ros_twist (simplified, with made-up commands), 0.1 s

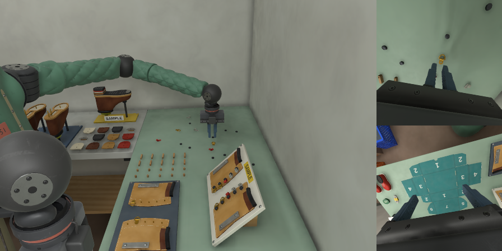R 548 -540 323, 0 0 -100, 0 100 0, 110. L 808 452 54, 0 -1 -100, 100 -4 0, 15. Base. Camera 734 -809 707, -3 90 -43, 100 1 -4

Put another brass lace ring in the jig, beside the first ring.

right_twist: {linear: {x: 0.000, y: 0.000, z: 0.000}, angular: {x: 0.00, y: 0.00, z: 0.00}}
right_gripper: {position: 0.110}
left_twist: {linear: {x: 0.012, y: 0.017, z: -0.048}, angular: {x: 0.00, y: 0.00, z: 0.00}}
left_gripper: {position: 0.015}
cmd_vel: {linear: {x: 0.000, y: 0.000}, angular: {z: 0.00}}
